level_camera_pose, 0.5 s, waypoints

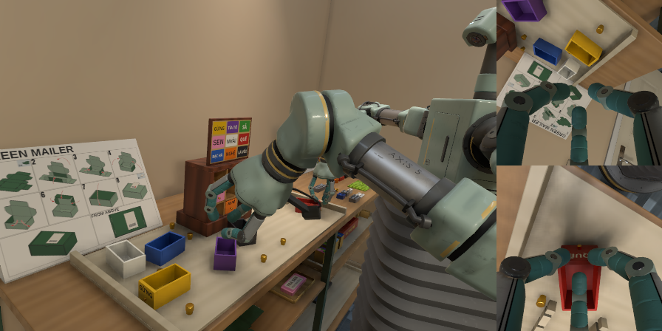R 323 387 1122, 0 100 0, -62 0 -78, 24, tips 0 -20 147, 17 10 147, -17 10 147. L -18 216 475, -46 77 43, 27 59 -76, 24, tips 0 20 147, 17 -10 147, -17 -10 147. Base. Camera 456, 2 24 97, 100 -9 0
R581597530500600500438500422024t500500500i500500500m500500500 L495554369454577543527559424024t500500500i500500500m500500500 B500500500

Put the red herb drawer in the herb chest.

R581602530500600500438500422003t500512500i491494500m507496500 L496554369454577543527559424023t500500499
